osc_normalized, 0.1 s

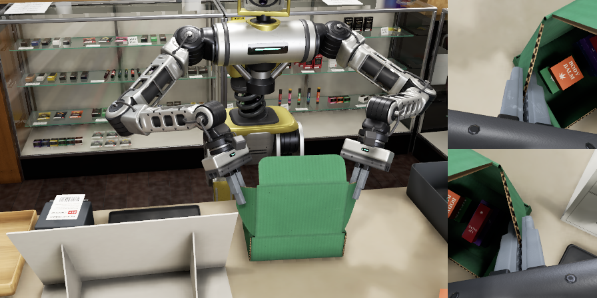R 516 -147 164, 41 31 -86, 61 -79 1, 2. L 536 120 165, 36 -36 -86, -72 -70 0, 2. Base. Camera 1477 -344 818, -87 14 -47, 15 99 0

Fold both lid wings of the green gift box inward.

[-0.016, 0.017, -0.003, 0.003, -0.017, -0.114, 1.00, -0.020, -0.015, -0.003, -0.007, -0.017, 0.112, 1.00, 0.000, 0.000, 0.000]
